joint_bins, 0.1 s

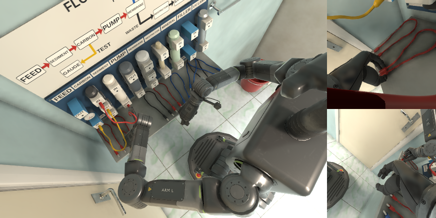R joints 34 26 -59 116 -125 73 164, 302 25 61, 0 0 -100, 9 100 0, 21, tips 15 29 124, 24 64 125, 6 65 125, -10 40 66, -22 39 60. L joints 69 39 -96 89 -137 94 -50, 489 290 18, 0 0 -100, -32 -95 0, 22, tips 15 -28 124, 24 -65 125, 6 -65 125, -10 -43 56, -22 -42 51. Torso joints 378. Base. Camera 151 279 972, 31 -23 -92, -79 -61 -11

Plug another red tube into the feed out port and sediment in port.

128 128 128 128 128 128 128 56 128 128 128 128 128 128 128 128 128 128 128 128 128 128 128 127 122 128 130 128 132 132 16 128 129 128 128 128 128 128 128 128 128 128 128 128 128 128 128 128 128 128
